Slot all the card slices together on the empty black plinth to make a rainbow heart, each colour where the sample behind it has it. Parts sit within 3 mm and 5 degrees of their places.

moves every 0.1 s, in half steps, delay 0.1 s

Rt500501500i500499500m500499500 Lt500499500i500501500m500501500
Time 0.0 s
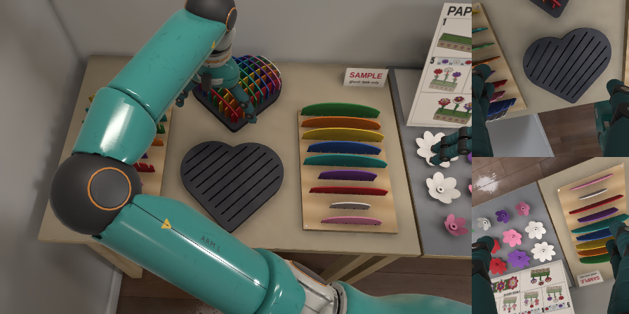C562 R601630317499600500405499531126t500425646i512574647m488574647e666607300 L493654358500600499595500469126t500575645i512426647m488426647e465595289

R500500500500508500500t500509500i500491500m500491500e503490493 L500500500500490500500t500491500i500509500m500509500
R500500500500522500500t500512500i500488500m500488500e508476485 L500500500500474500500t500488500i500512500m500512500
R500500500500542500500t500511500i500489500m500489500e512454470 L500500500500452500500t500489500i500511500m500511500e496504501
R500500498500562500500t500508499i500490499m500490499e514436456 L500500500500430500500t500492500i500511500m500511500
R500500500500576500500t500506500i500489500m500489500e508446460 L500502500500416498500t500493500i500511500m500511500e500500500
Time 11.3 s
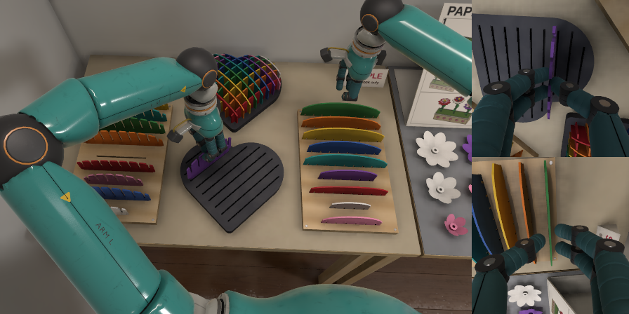C562 R566673387500600506503494600010t500486646i512513647m488513647e614619326 L487682349503599486431512572000t500507645i512493646m488493646e438599303

L500506500
L498504500
L496504501
L494504501
L494502501
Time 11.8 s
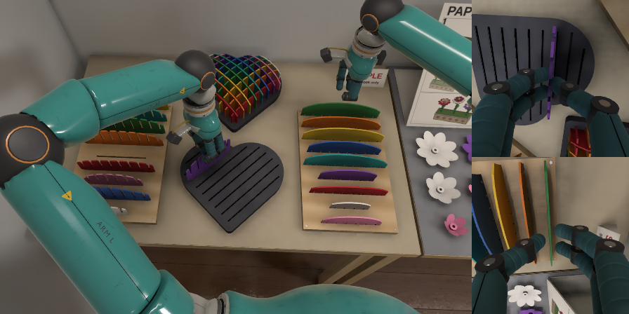C562 R566673387500600506503494600010t500486646i512513647m488513647e614619326 L486683349503599486431512572000t500507645i512493646m488493646e438600303

L494500501
L496500501
Lt500477487i500521489
L502502502
L506502501502500502500
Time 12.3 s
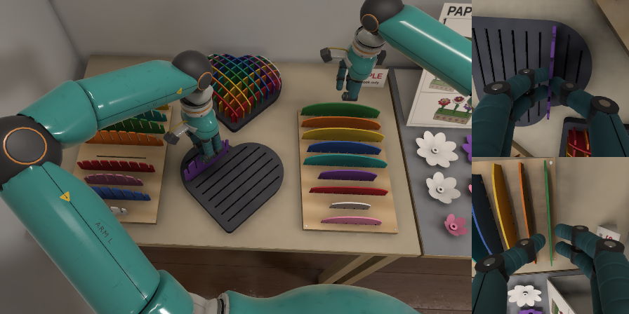C562 R566673387500600506503494600010t500486646i512513647m488513647e614619326 L486684349503599486431512572000t500507645i512493646m488493646e438600303

L508504499506500501500
L506508497508500499500
L499510496506500497500
L497510496505500495500
L498510498503500495500
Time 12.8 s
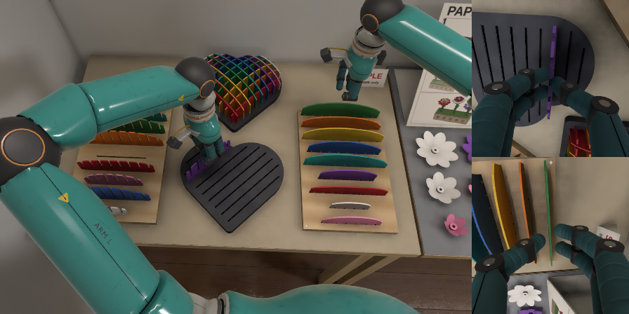C562 R566673387500600506503494600010t500486646i512513647m488513647e614619326 L487686348504600491431509572000t500507645i512493646m488493646e436601302

L498508498502500498500
hold
L500500500
hold
Lt500478488i500520490
Lt500489495i500510496m500509496
Lt500501500i500500501m500500501
Lt500502500i500498500m500498500
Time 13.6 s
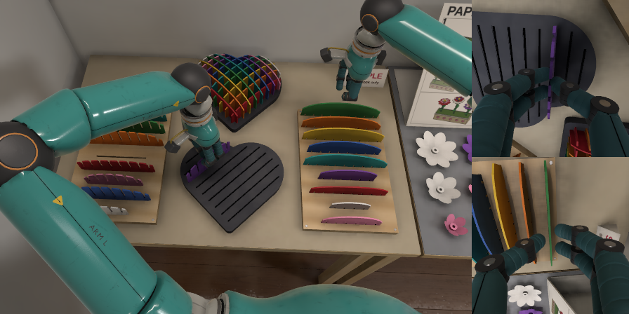C562 R566673387500600506503494600010t500486646i512513647m488513647e614619326 L486687348506600492431509572000t500509645i512492647m488492647e435601302

Lt500503500i500497500m500497500
Lt500503499i500496499m500496499
hold
Lt500502500i500497500m500498500
hold
Lt500501501m500499501
hold
Lt500501500
Lt500501500
hold
L500488500
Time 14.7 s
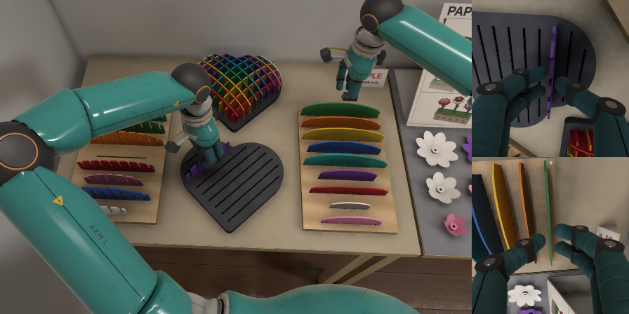C562 R566673387500600506503494600010t500486646i512513647m488513647e614619326 L486687348506600492432509572010t500514645i512488647m488487647e435601302

L500470500
L485454494502506500500
L463442485502514500500
L436454475500526500500
L410480467500538500500
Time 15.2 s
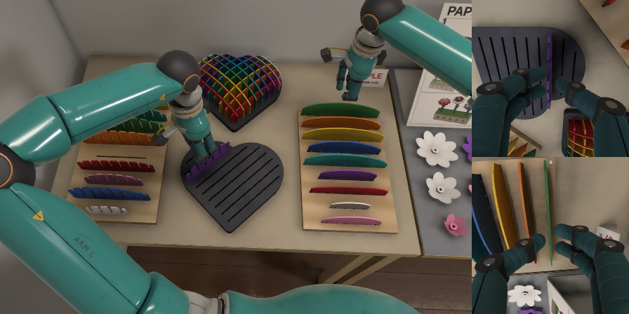C562 R566673387500600506503494600010t500486646i512513647m488513647e614619326 L476675344505600493443509582010t500514645i512488647m488487647e427604294

L395498461500544502500
L391504459502544502500
L391504457502546502500e435620441
L391502457501546504500
L393506459501544504500e469592442
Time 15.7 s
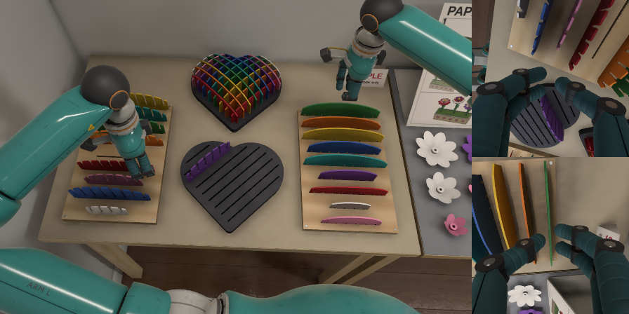C562 R566673387500600506503494600010t500486646i512513647m488513647e614619326 L449675334503600494478507597010t500514645i512488647m488487647e407634277

L399510462500544502500e481560438
L421518469501534504500e488528443
L455528482501518504500e495504462
R500500500 L483524494e497492476
L496512499
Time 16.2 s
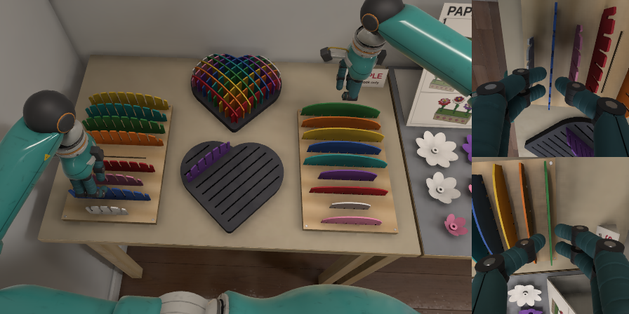C562 R566673387500600506503494600010t500486646i512513647m488513647e614619326 L432680327500600494503506600010t500514645i512488647m488487647e404642265

hold
hold
L500502500
L500512500
L500522502498500500500e499494496
L500524502e499488494
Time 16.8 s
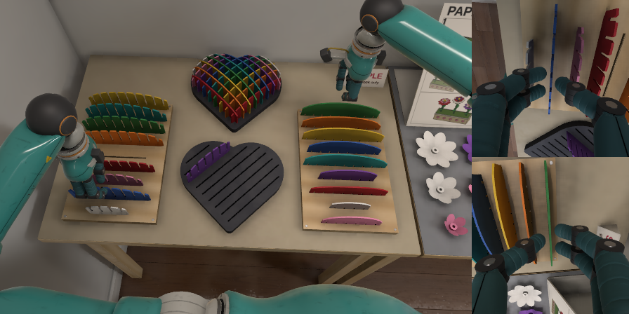C562 R566673387500600506503494600010t500486646i512513647m488513647e614619326 L432682327500600494503506600010t500514645i512488647m488487647e404641264

L500520502e499490494
L500512500e499496494
L500504500
hold
hold
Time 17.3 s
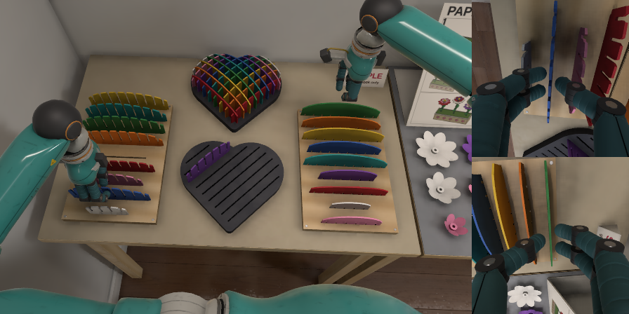C562 R566673387501600506503494600010t500486646i512513647m488513647e614619326 L432686328500600493503507600010t500514645i512488647m488487647e404640264

Lt500496500i500504500m500505500
Lt500495500i500505500m500506500
Li500505500m500506500
Lt500495500i500505500m500506500
Lt500496498i500503498m500504498
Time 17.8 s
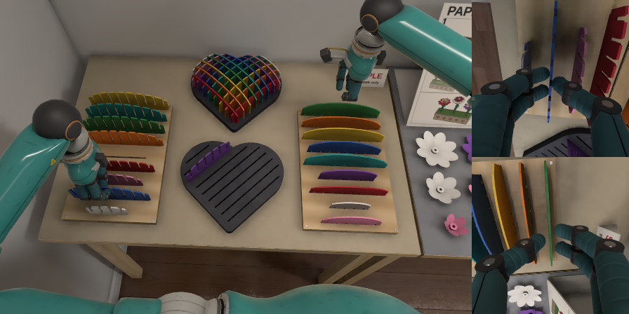C562 R566673387500600506503494600010t500486646i512513647m488513647e614619326 L432686328500600493503507600001t500510646i512492647m488492647e404640264

Lt500487493i500510495m500511494
L500498500t500478487i500516491m500518490
L500484500t500476485i500518490m500520489
L500464500t500477486i500518491
L500434500e503478510
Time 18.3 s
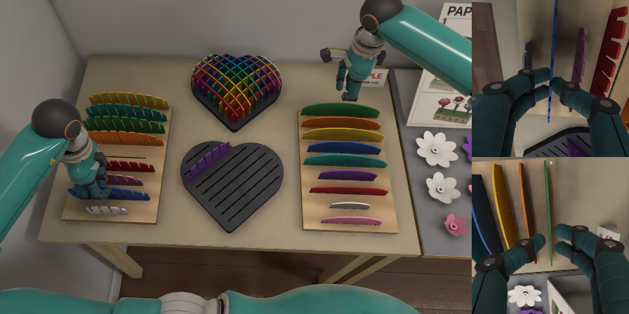C562 R566673387500600506503494600010t500486646i512513647m488513647e614619326 L432683328500600493503507600000t500508644i512494645m488494646e404639264

L506412501t500478487e507462517
L534414509498490500500e511454535
L564430521498476500500
L593462531496466501500
L615488538496460501500
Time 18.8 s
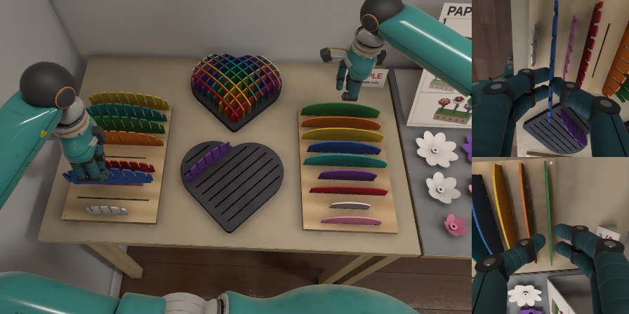C562 R566673387500600506503494600010t500486646i512513647m488513647e614619326 L442663331500600493490507599000t500508644i512494646m488494646e408626275

L623498541496456501500
L625500540498454500500
L625500540498454500500
L623502539496456501500
L617508538498456500500e577456568
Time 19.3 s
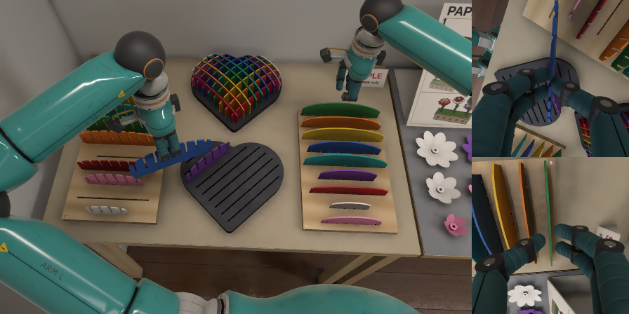C562 R566673387501600506503494600010t500486646i512513647m488513647e614619326 L476662342502599489450510586000t500508644i512494646m488494646e425607296

L604522535498458498500e569476561
L568550522500474498500e543498542
L530572512
L509572505
L500556502
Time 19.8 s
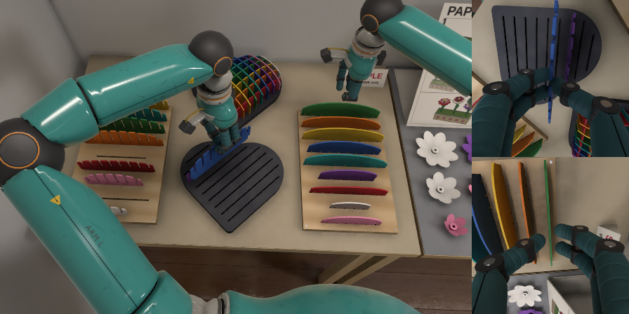C562 R566673387501600506503494600010t500486646i512513647m488513647e614619326 L495675348504599489431511572000t500508644i512494646m488494646e437606307

L498530500
L500510500
hold
hold
hold
L498504500498500498500
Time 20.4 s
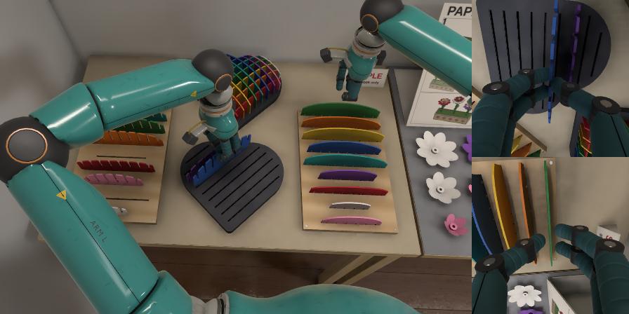C562 R566673387500600506503494600010t500486646i512513647m488513647e614619326 L495680348504599489431511572000t500508644i512494646m488494646e436607307

L496508501
L496510501498500498500
L498508500
L498504500
L496502499
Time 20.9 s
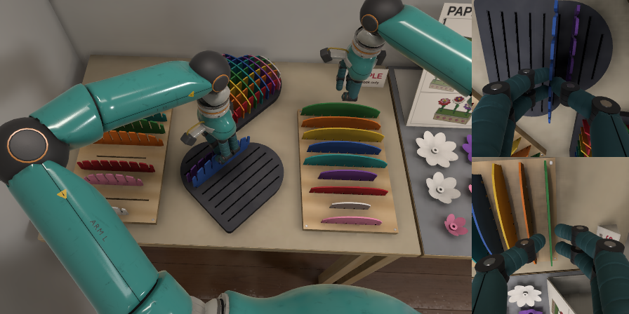C562 R566673387500600506503494600010t500486646i512513647m488513647e614619326 L494682348505599488432513572000t500508644i512494646m488494646e436608307

L494502499
L494502501
hold
L496500501
L498500502
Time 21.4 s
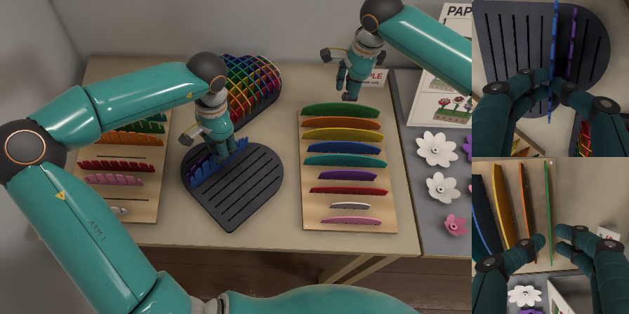C562 R566673387500600506503494600010t500486646i512513647m488513647e614619326 L493683348505599488432513572000t500508644i512494646m488494646e435608307

L502500502
L506502501502500502500
L508504499506500501500
L508506497508500501500
L503506495506500501500
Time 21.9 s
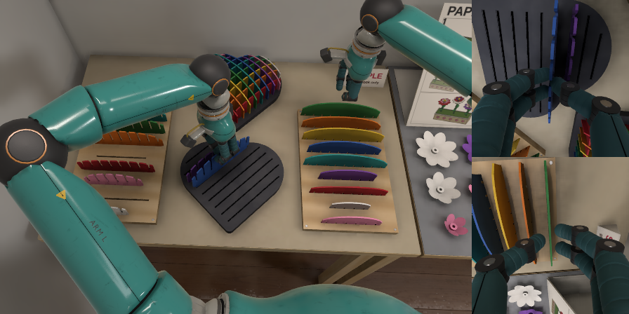C562 R566673387500600506503494600010t500486646i512513647m488513647e614619326 L494684348505600491432510572000t500508644i512494646m488494646e436607307

L499506496506500501500
L499506496506500499500
L499504496
hold
hold
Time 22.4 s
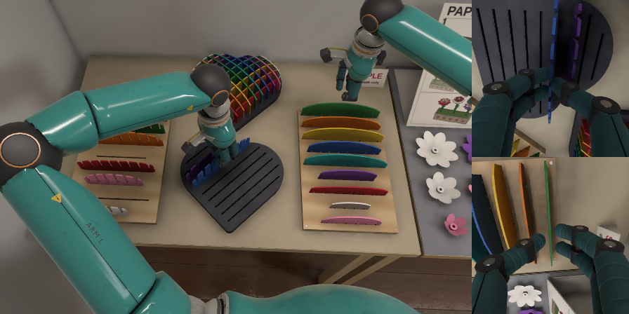C562 R566673387500600506503494600010t500486646i512513647m488513647e614619326 L494685347505600495432507573000t500508644i512494646m488494646e434608306

Lt500480489i500516493m500518491
Lt500491496i500507497m500508496
Lt500501500i500499500m500499500
Lt500502500i500498500m500498500
Lt500503500i500497500m500497500
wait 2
Li500498500m500497500
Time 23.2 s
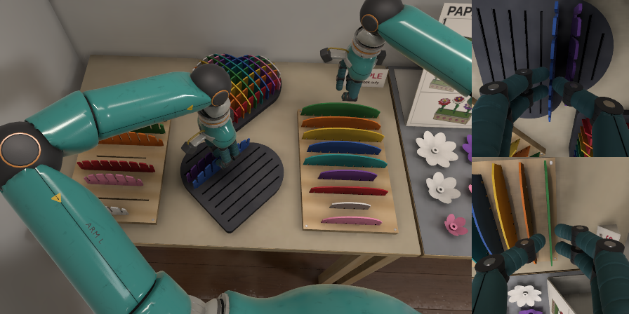C562 R566673387500600506503494600010t500486646i512513647m488513647e614619326 L494685347505600495432507573004t500511645i512490646m488490646e434608306

Lt500501500i500498500
Lt500502500i500498500
hold
Lt500502501m500499500
Li500499500
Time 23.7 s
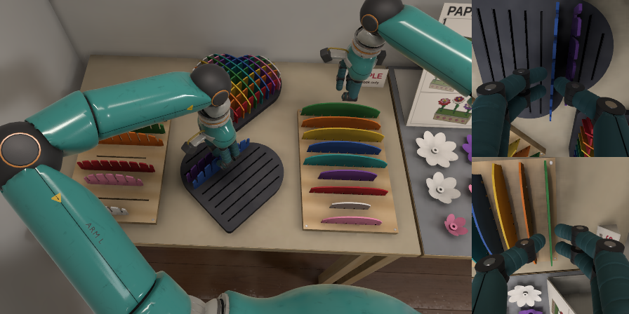C562 R566673387500600506503494600010t500486646i512513647m488513647e614619326 L494685347505600495432507573009t500513645i512488646m488488646e434608306

hold
hold
L500482500
L495462497502502500500
L467454485502512502500
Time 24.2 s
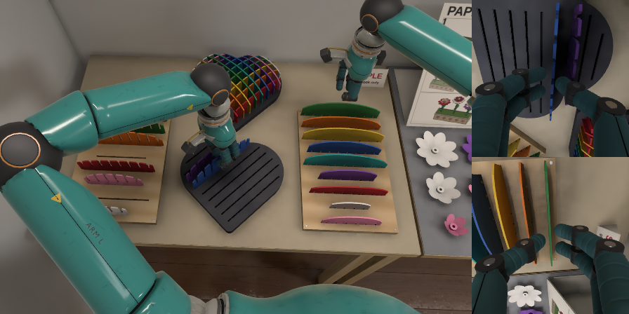C562 R566673387500600506503494600010t500486646i512513647m488513647e614619326 L494682347505600495432507573010t500514646i512487646m488487646e433607304

L435460471500522502500
L411476460498530500500
L398494454498536500500
L392502453500538502500
L392502453500540502500
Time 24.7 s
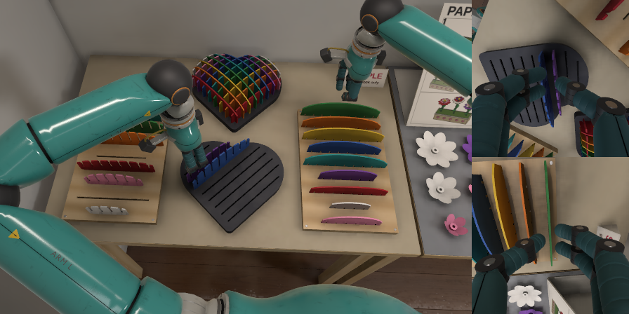C562 R566673387500600506503494600010t500486646i512513647m488513647e614619326 L473675338503600495453506588010t500514646i512487646m488487646e415617287

L392502451500540502500e447566417
L392500451500538502500
L392500449498538502500
L396504452498538502500
L411522460498532502500e488536429
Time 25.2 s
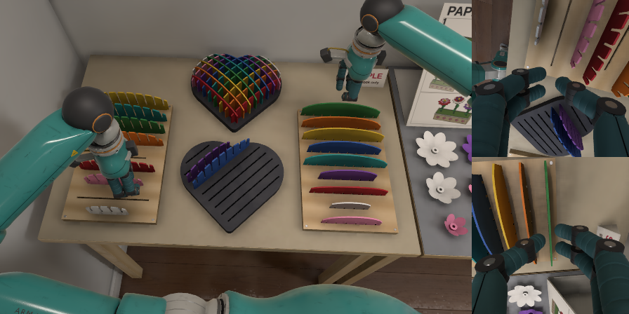C562 R566673387500600506503494600010t500486646i512513647m488513647e614619326 L444675324502600494488506599010t500514646i512487646m488487646e404636264

L433538471500524502500e495510436
L463544485500512502500e498496456
L489542496e501490482
L498526500e502494498
hold
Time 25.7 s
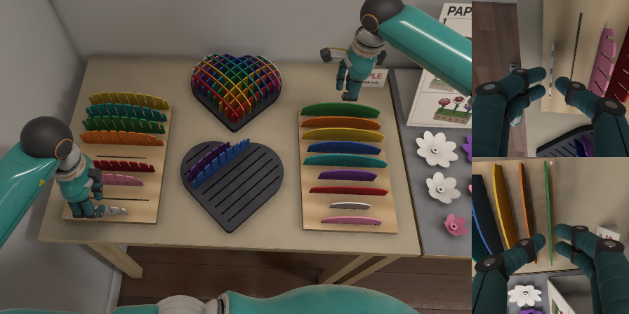C562 R566674387500600506503494600010t500486646i512513647m488513647e614619326 L432685318500600494503506600010t500514646i512487646m488487646e403637254

hold
L500502500
L500504500
L500514500498500500500
L500524500
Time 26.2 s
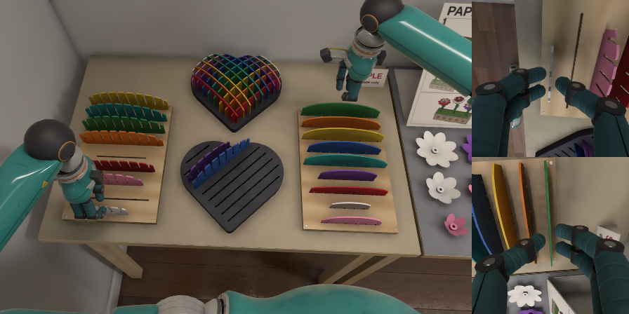C562 R566673387500600506503494600010t500486646i512513647m488513647e614619326 L432686319500600494503506600010t500514646i512487646m488487646e403637254

L500524500
L500520500
L500512500
hold
hold
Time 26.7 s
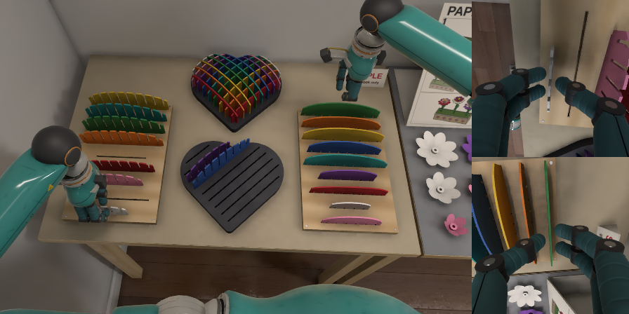C562 R566673387500600506503494600010t500486646i512513647m488513647e614619326 L432691319500600493503507600010t500514646i512487646m488487646e403637254

hold
Lt500495500i500504500m500505500
hold
Lt500495500i500504500m500505500
Lt500495500i500504500m500505500
Lt500497500i500504500m500502500
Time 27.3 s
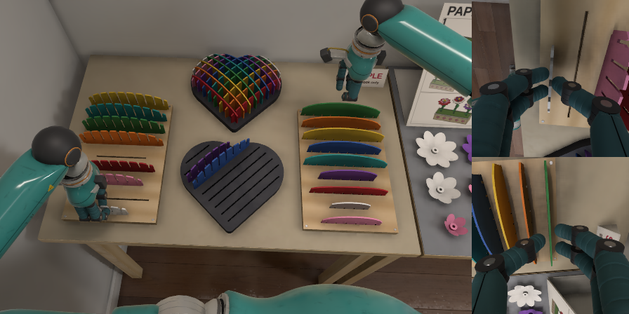C562 R566673387500600506503494600010t500486646i512513647m488513647e614619326 L432691319500600493503507600000t500509646i512491647m488492647e403637254

Lt500500499i500502500m500500499
L500492500t500490495i500506497m500508496
L500476500t500480489i500513493m500515492
L500452498t500474484i500519490m500521490
L502426498t500475485m500520490
L513416508498496500500
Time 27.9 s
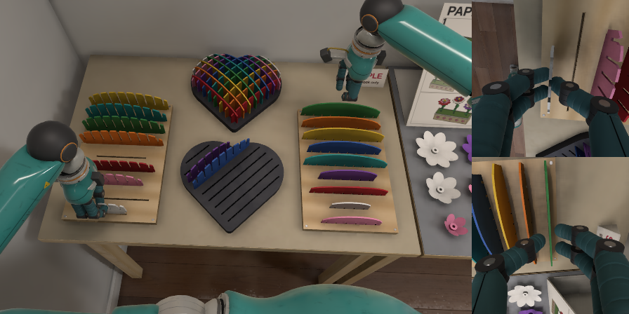C562 R566673387500600506503494600010t500486646i512513647m488513647e614619326 L431683319500600494502506600000t500507645i512493646m488493646e403637255

L532420526496486503500
L557440546497474505500
L584472565497462505500
L598494575494456503500
L600500576494454503500
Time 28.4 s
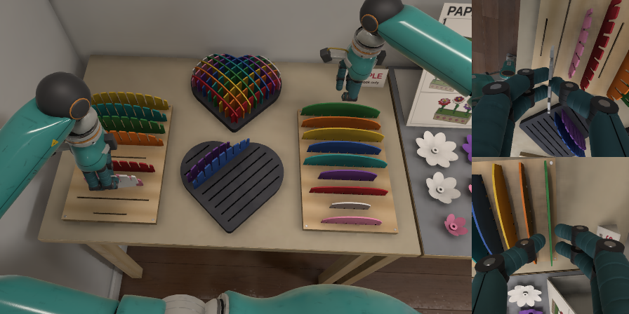C562 R566673387501600506503494600010t500486646i512513647m488513647e614619326 L447668330499600491479509597000t500507645i512493646m488493646e409623277

L600500576497454505500
L598500577497454505500
L596506575496454503500e574468590
L589516570498456502500
L566538551498468502500
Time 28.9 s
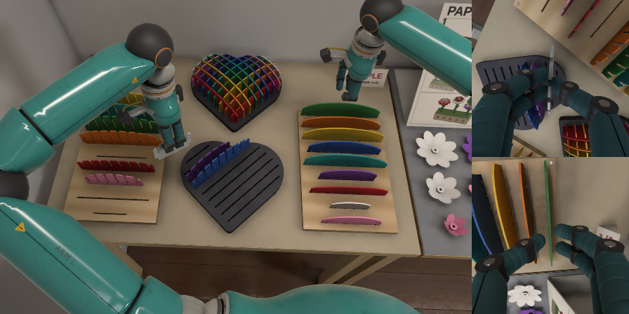C562 R566673387501600506503494600010t500486646i512513647m488513647e614619326 L474669351499599485439511579000t500507645i512493646m488493646e429611303

L532564528500484502500
L509572509
L500562502
L498542500
L500518500
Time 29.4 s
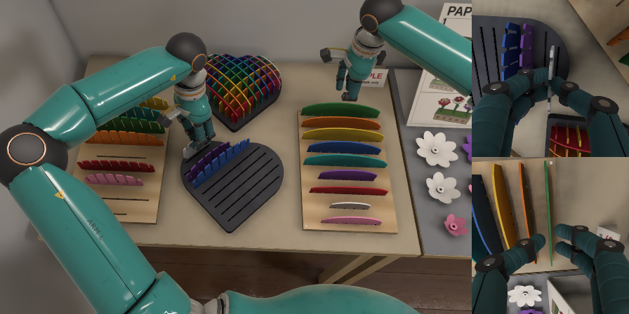C562 R566673387501600506503494600010t500486646i512513647m488513647e614619326 L480684356499599485431511571000t500507645i512493646m488493646e434613309

hold
Lt500477486i500519490
hold
L498502500
L496506503500502502500
L496508503498504502500
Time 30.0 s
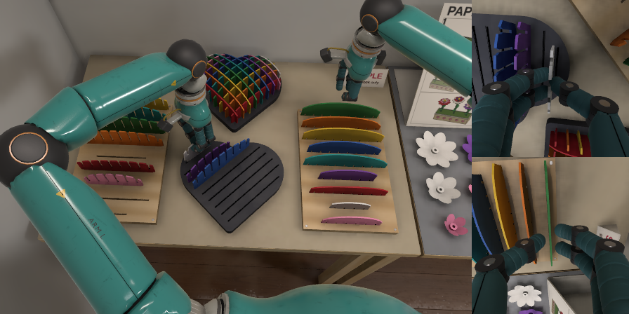C562 R566673387500600506503494600010t500486646i512513647m488513647e614619326 L480686356499599485431510572000t500507645i512493646m488493646e434613309

L498508500
L498506500
L496504501
L494502501
L494502501
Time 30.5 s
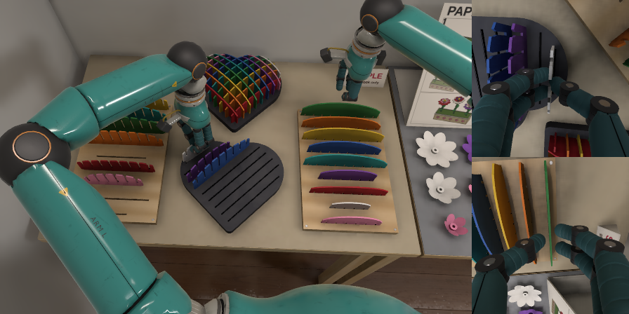C562 R566673387500600506503494600010t500486646i512513647m488513647e614619326 L479688356498599484432510573000t500507645i512493646m488493646e434614309

L494502501
L494502501
hold
L500500502
L504502501502500502500
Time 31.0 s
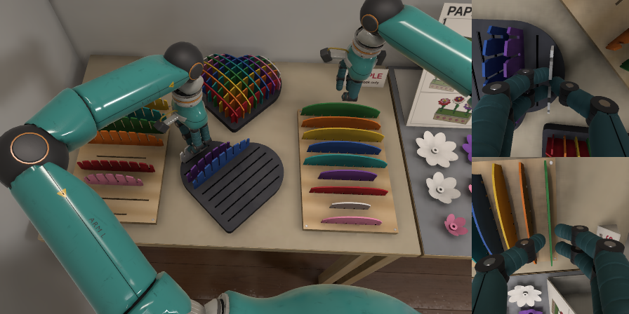C562 R566673387500600506503494600010t500486646i512513647m488513647e614619326 L478688357498599484432510573000t500507645i512493646m488493646e433614309

L506504499508500499500e491506495
L506506497510500497500
L501508496507498495500
L499510496507500495500
L497512496507500495500
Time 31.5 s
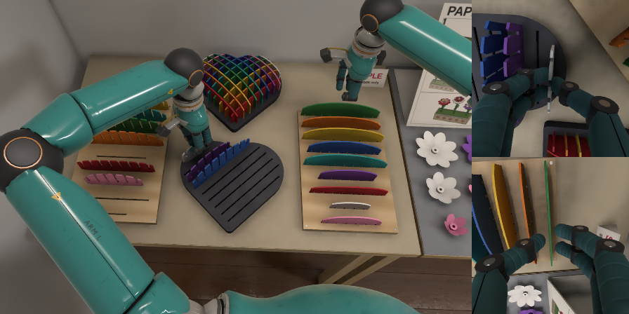C562 R566673387500600506503494600010t500486646i512513647m488513647e614619326 L479689356501600491432507573000t500507645i512493646m488493646e430615306

L495510497505500493500
hold
hold
Lt500478488m500518491
Lt500489495i500509496m500509496
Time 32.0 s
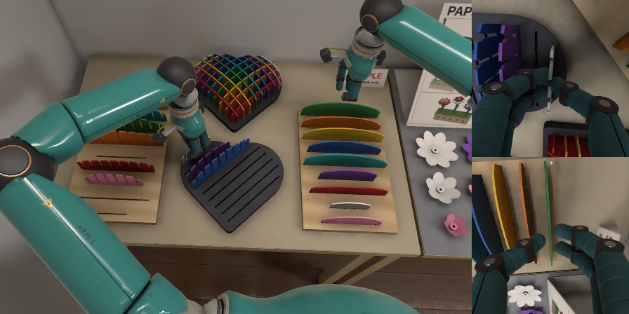C562 R566673387500600506503494600010t500486646i512513647m488513647e614619326 L479691356504600494432508573000t500507645i512493646m488493646e428616305

Lt500501500i500500501m500500501
Lt500501500i500498500m500498500
Lt500502500i500497500m500497500
Lt500503499i500497499m500497499
hold
Lm500498500
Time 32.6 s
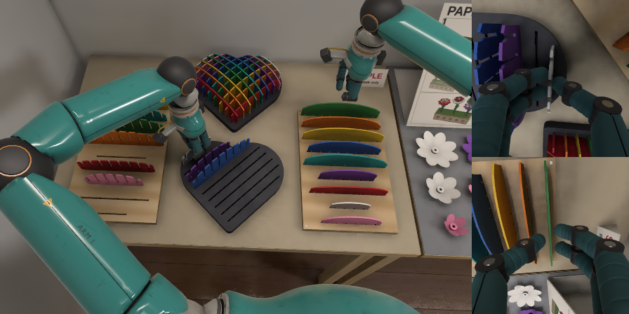C562 R566673387500600506503494600010t500486646i512513647m488513647e614619326 L479691356504600494432508573006t500512645i512489646m488489646e428616305

Lt500502500i500499500
Lt500502501i500499501m500498501
Li500499501
Li500499501
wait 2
L500486500
L500464500
L491438495500504500500
L476420487500512500500
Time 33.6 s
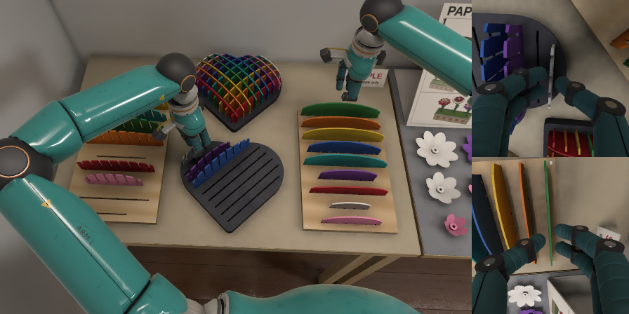C562 R566673387500600506503494600010t500486646i512513647m488513647e614619326 L479686356504600494433508574010t500514645i512487647m488487647e427614303

L444436474500528500500
L407472459500548502500
L386496450502558502500
L379502449502560500500
L383506448500560500500
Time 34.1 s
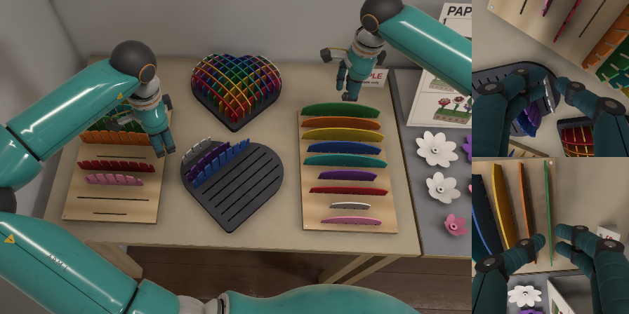C562 R566673387500600506503494600010t500486646i512513647m488513647e614619326 L456675346502600494465506594010t500514645i512487647m488487647e413620284

L390512451500562502500e462534421
L418522465500546502500e475526441
L457538480498520502500e490512471
L487534494e496504488
L498516498
